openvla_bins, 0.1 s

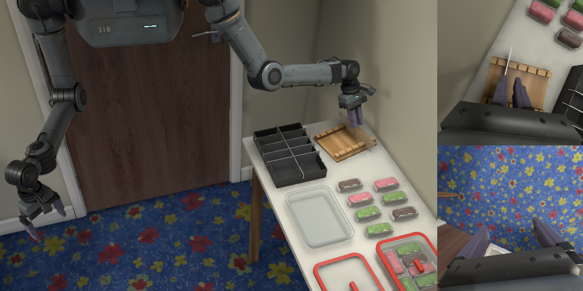R -509 233 1592, 13 75 65, -59 59 -55, 94. L 512 -84 1979, 25 90 37, -84 39 -39, 16. Base. Camera 1429, -1 -71 -70

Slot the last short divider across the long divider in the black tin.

128 128 128 128 128 128 255 131 127 130 128 132 132 43 128 128 128
